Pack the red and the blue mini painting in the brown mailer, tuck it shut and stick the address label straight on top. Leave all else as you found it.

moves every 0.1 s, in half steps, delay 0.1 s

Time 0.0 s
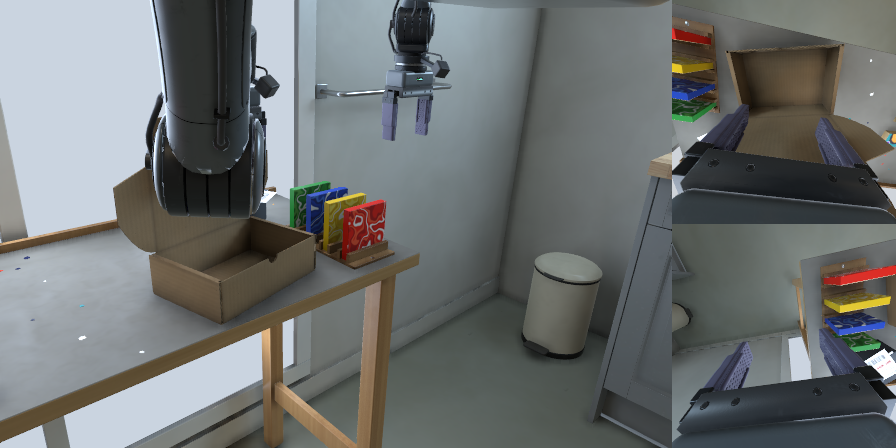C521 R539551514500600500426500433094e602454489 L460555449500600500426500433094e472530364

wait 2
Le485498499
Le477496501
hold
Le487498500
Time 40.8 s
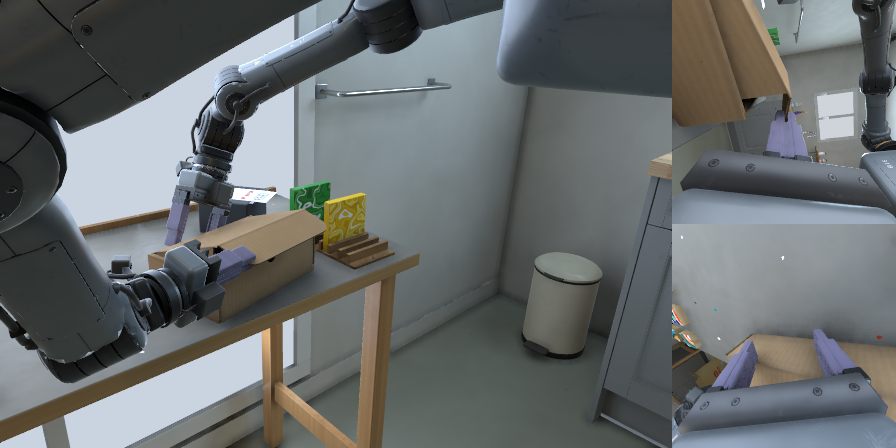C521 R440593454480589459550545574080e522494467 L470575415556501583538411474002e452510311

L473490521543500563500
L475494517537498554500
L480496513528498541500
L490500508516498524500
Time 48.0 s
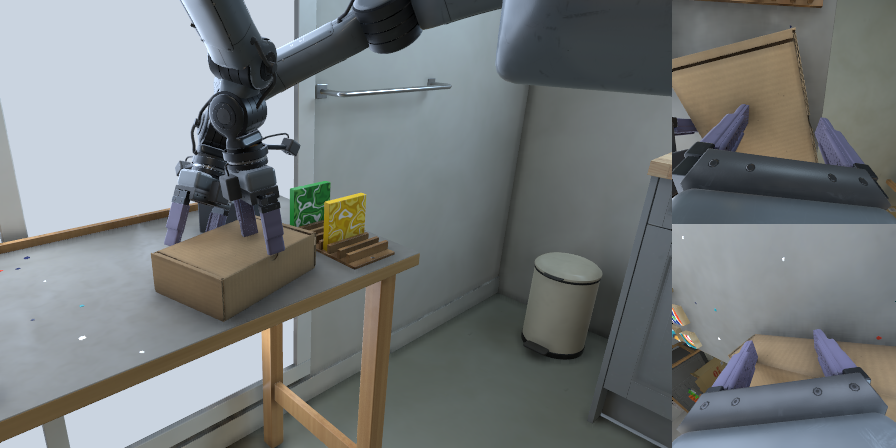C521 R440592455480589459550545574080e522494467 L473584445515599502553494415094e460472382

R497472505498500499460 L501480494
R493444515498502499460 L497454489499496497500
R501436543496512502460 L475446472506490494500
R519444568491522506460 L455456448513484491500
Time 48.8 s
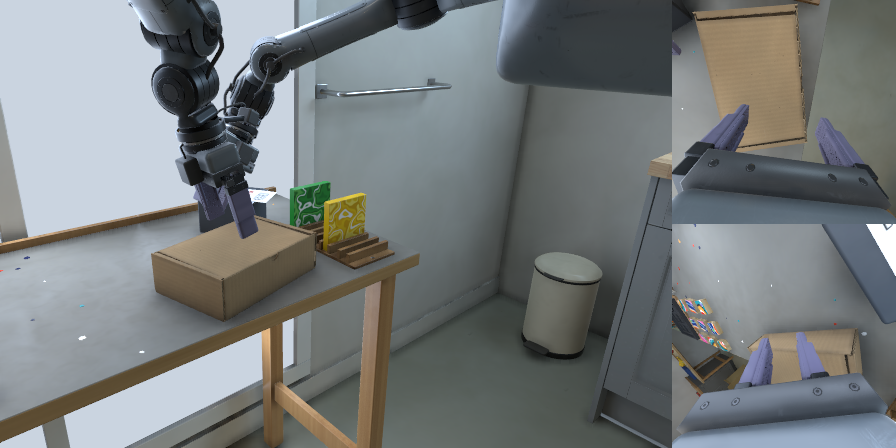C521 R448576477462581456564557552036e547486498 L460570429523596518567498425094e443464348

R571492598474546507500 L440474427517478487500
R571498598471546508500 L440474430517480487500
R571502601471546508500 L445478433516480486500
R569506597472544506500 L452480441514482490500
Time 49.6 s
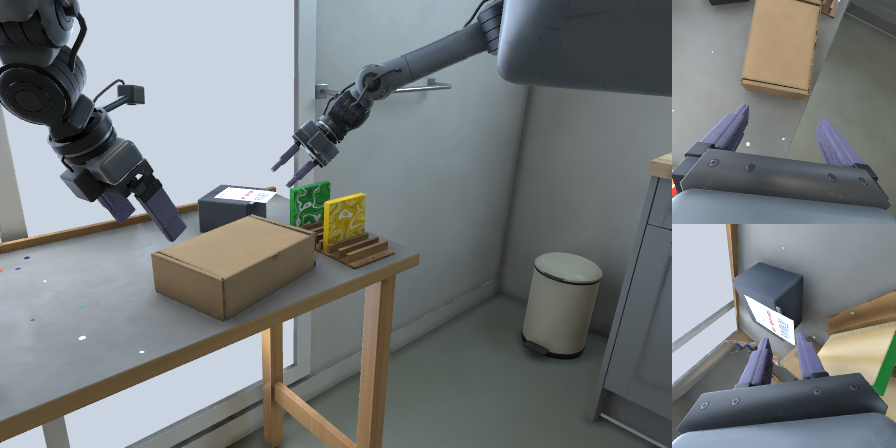C521 R475575516430562464570570486036e586495510 L442562407528586542583500444094e442464314

R498502499
hold
R498502499
R488510493
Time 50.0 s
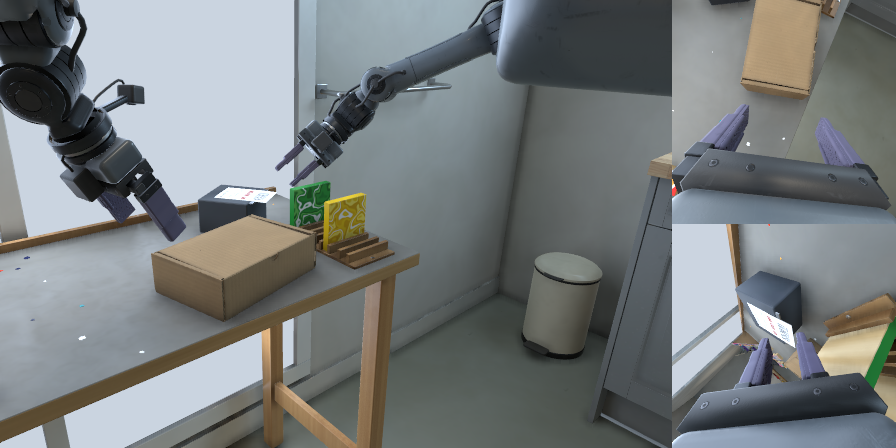C521 R475575516430561464569571485036e586495510 L442562407528587542583500444094e442465314

R478518486
R476520485 L498500499
R477520488
R479520489
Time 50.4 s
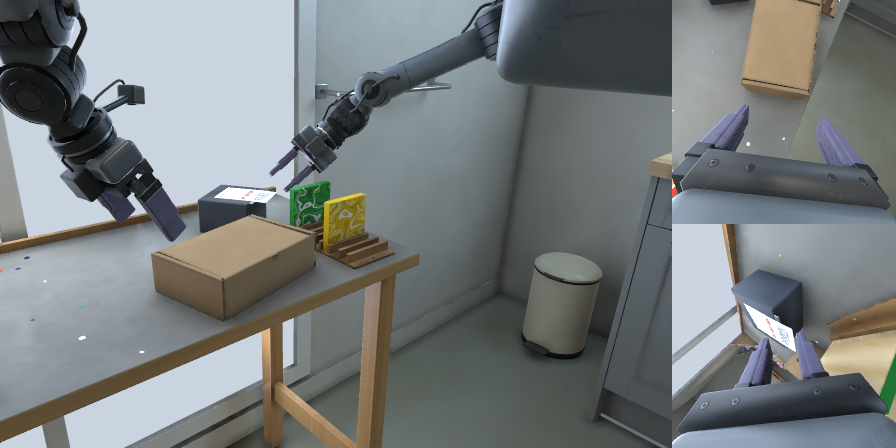C521 R472579514430561464569571485036e582498509 L441562407528587541583500444094e442465314

R480518487
R488510493
R496504500
hold
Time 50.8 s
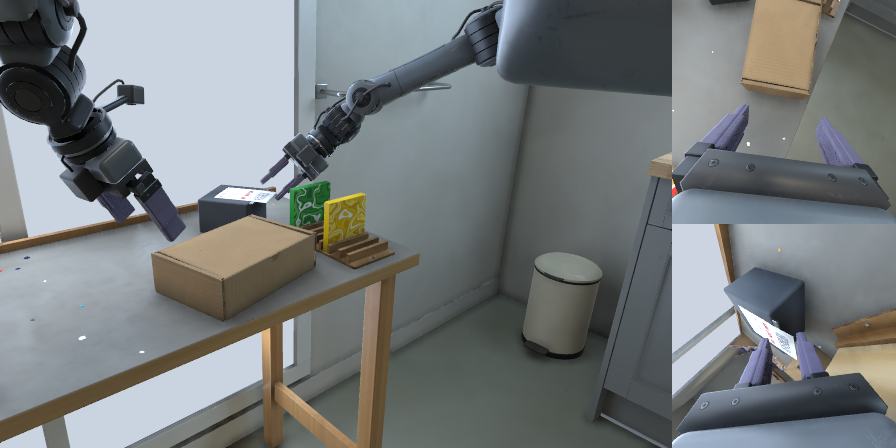C521 R467582511430561464569571485036e577500507 L441562406528587541583500444094e442465314

hold
R501500498500498500496
hold
hold
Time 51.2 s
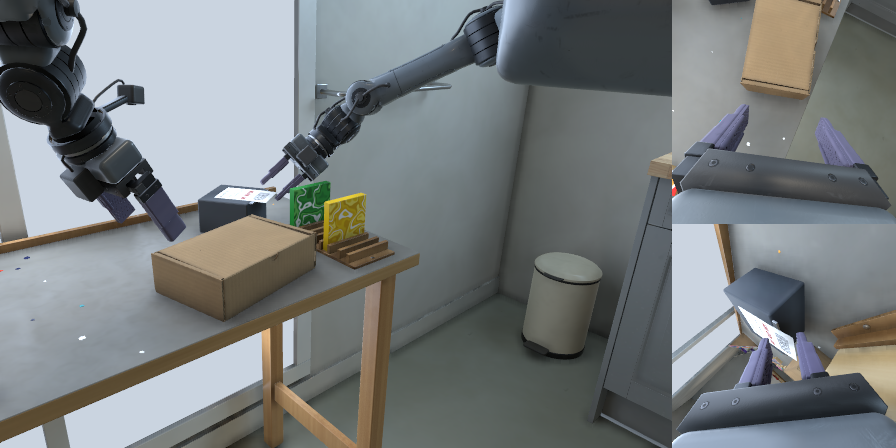C521 R468582512430561464569571486036e577500507 L441562407528587541583500444094e442465314

hold
hold
R500500500500500500496
hold
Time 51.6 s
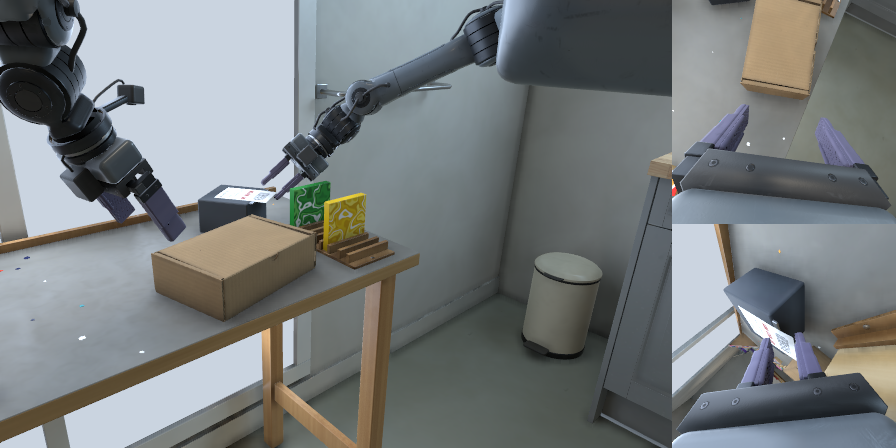C521 R468582512430561464569571486028e577500507 L441562407528587541583500444094e442465314

R500500500500500500496
hold
R500500500500500500496
hold
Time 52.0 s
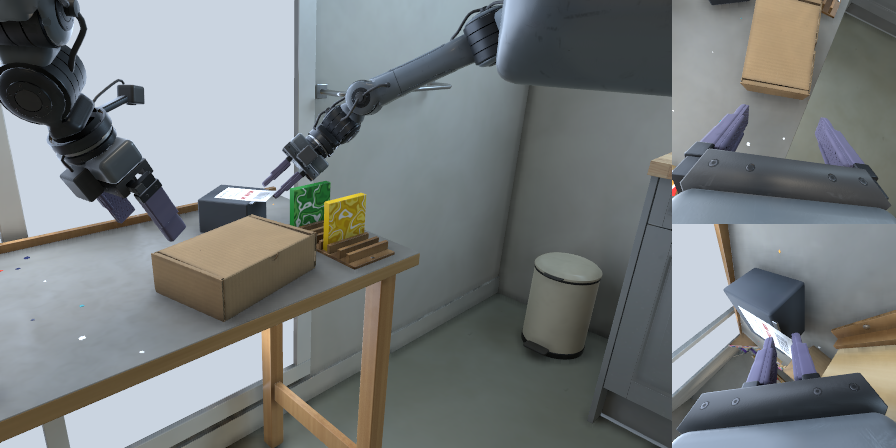C521 R468582512430562463570570486020e577500507 L441562407528587541583500444094e442465314

R497498501500500500496
hold
R494498501499502502496
hold
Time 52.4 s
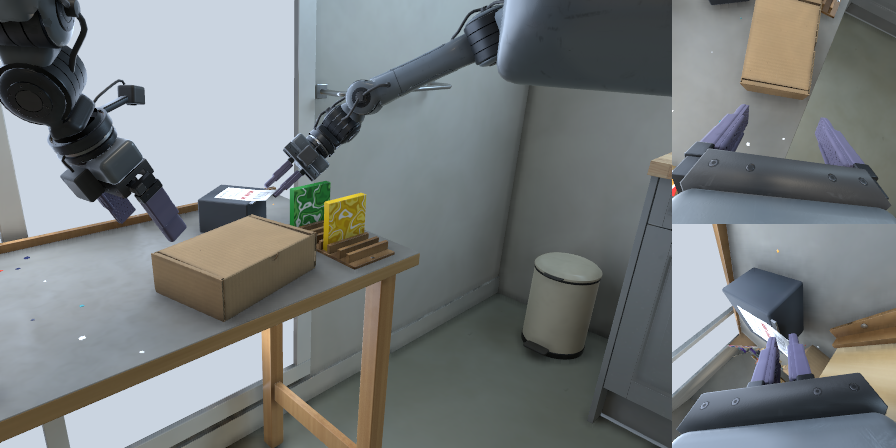C521 R468582512430561463570570485013e578500507 L442562407528587541583500444094e442465314

R494498501502500501497
hold
R492498502502500501497
hold
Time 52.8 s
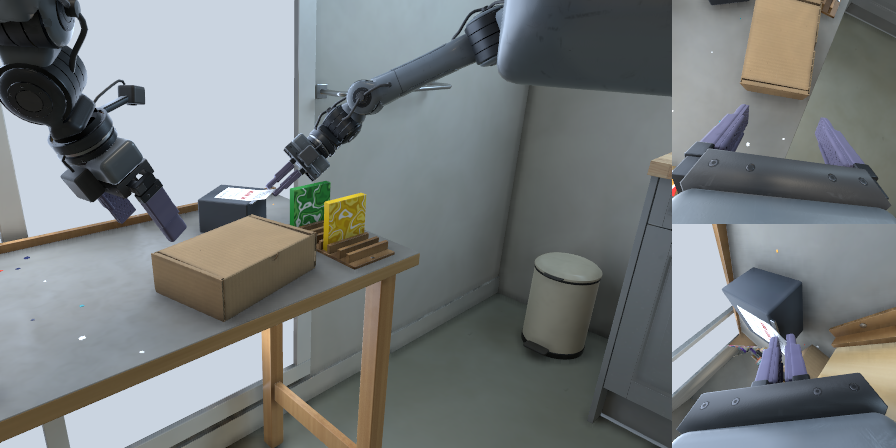C521 R468582512430561463569571486008e578500508 L442562407528587541583500444094e442464314

R494504501500502500500
hold
R494506501500500500497
hold
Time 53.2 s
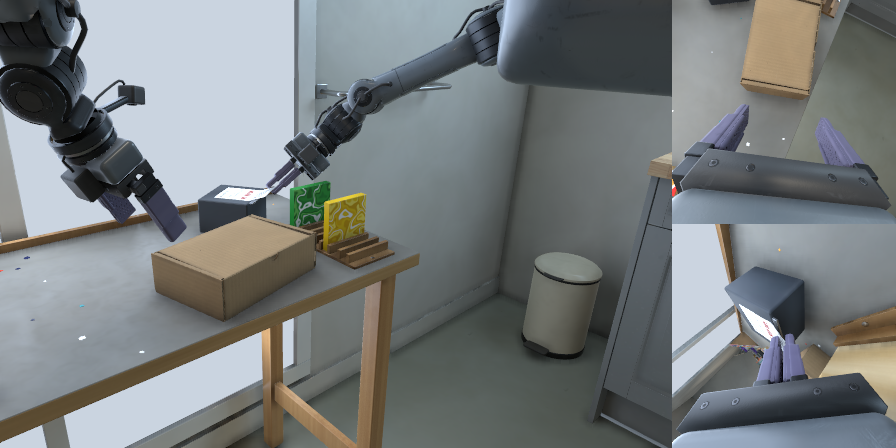C521 R468581512429560463568571485005e578500508 L442562407528586541583500444094e442465314

hold
hold
R494504501
R490494501500502496506
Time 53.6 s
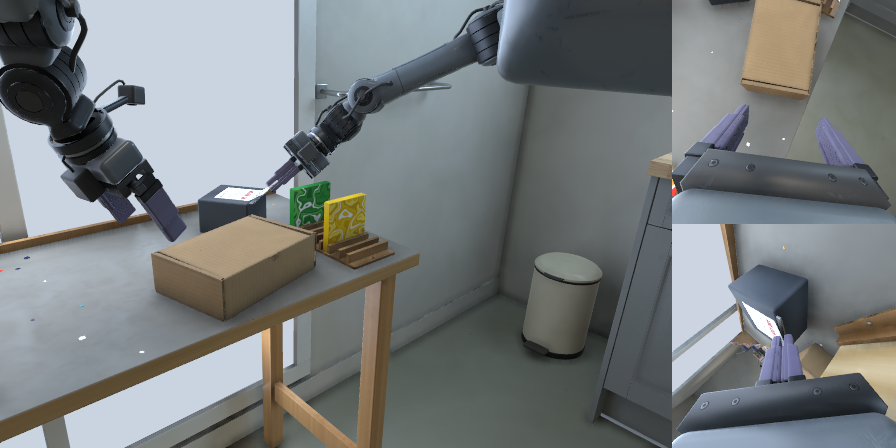C521 R468580512429560463568572486003e579500508 L441562407528587541583500444094e442465314

R487486501500502496506
R487480501499500497490
R485468502
R481462504e491476506
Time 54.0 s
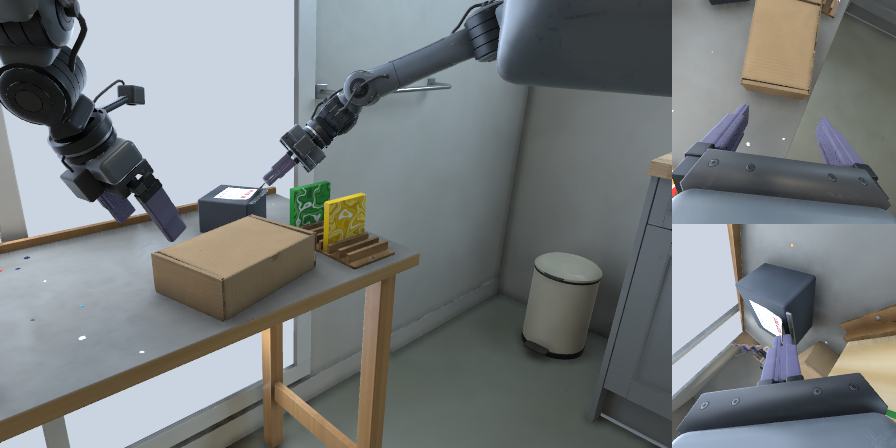C521 R466575512430561463569571485000e577497508 L442562407528587541583500444094e442465314

R481460504
R489456503
R493444503
R493432496501502498500
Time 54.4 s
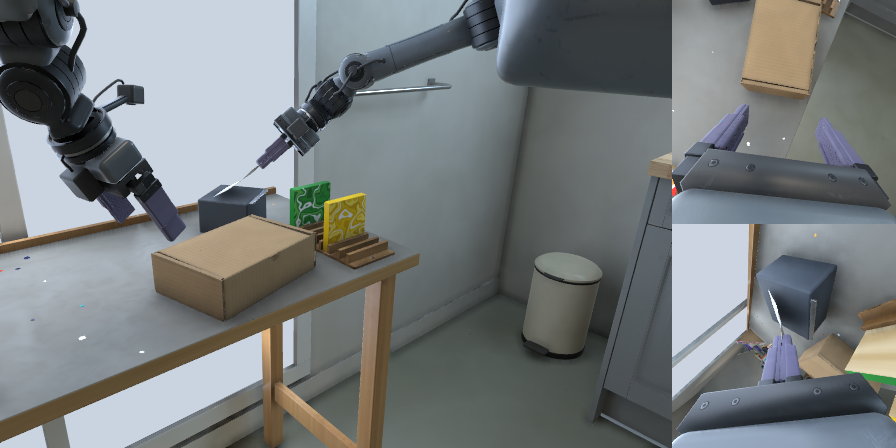C521 R462565513430561463569571485000e577491510 L441562406528587541583500444094e442465314

R497444467508510495500
R501466434513518491500
R503488408515522491500
R502498395516524493500
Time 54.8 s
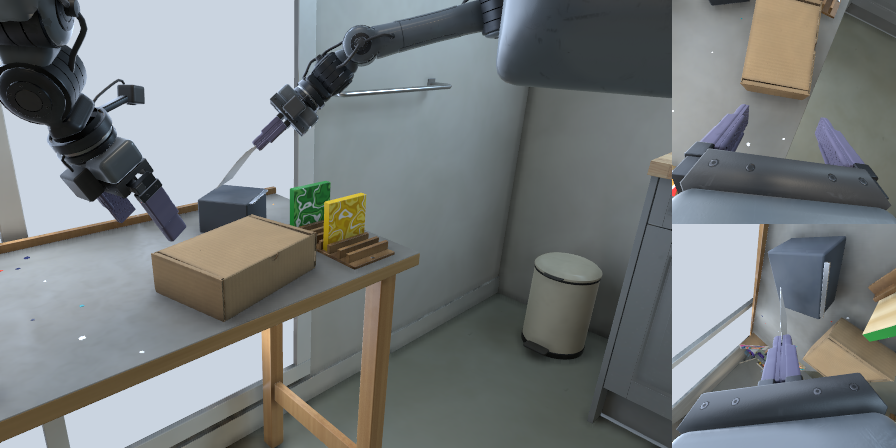C521 R462556503430566475571569483000e582488512 L441562407528587541583500444094e442465314

R503506389514522497500e497508498
R505508387511520505500e487516494
R509512388509518513500e490534489
R513516388507514519500e494544487
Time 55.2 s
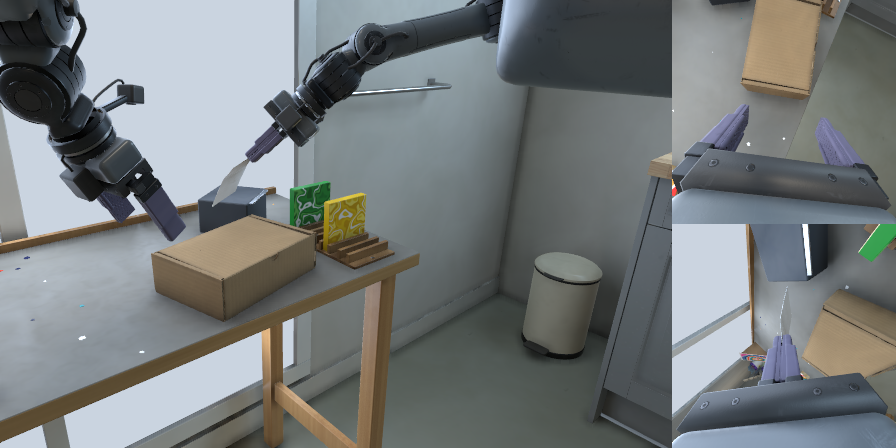C521 R463558475425566495566572478000e582492511 L441562407528587541583500444094e442465314

R517518390502510527500
R521518395497508531500
R525518414495506530500
R522514438496504526500
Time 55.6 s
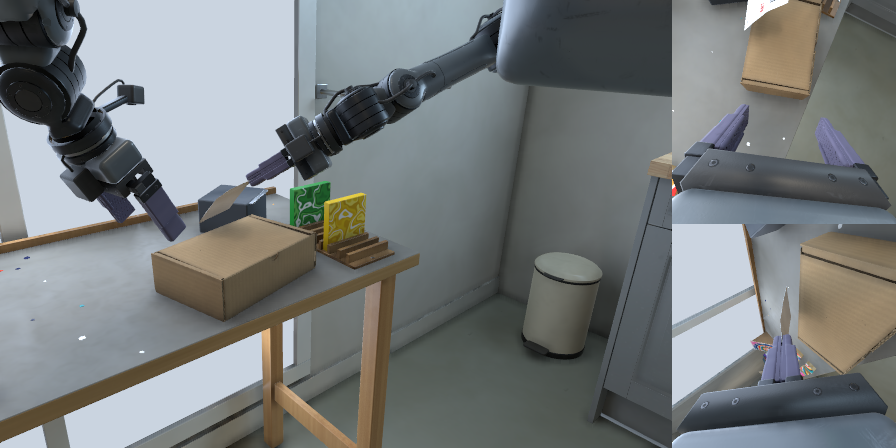C521 R468562452413550499548584473000e583506506 L441562406528587541583500444094e442465314

R514508471499502516500
R503504492
hold
hold
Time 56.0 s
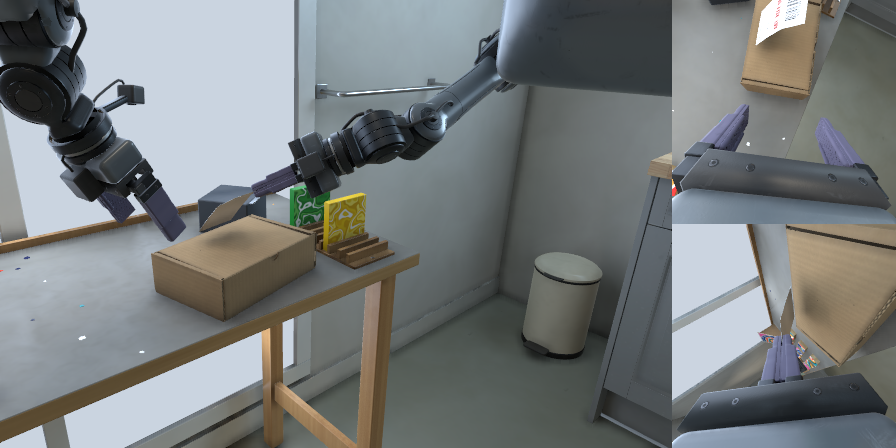C521 R469563448410543500542587472000e584511504 L441562407528587541583500444094e442465314

hold
hold
R502520501
R504540500e495514492
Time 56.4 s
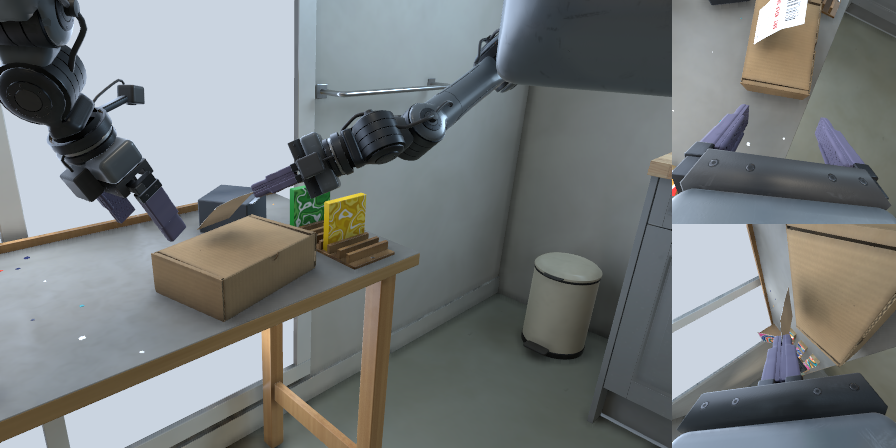C521 R470564449410543500542587472000e584512503 L441562407528587541583500444094e442465314

R514544492e497518489
R517540487e501520487
R519542488e501522487
R515538491
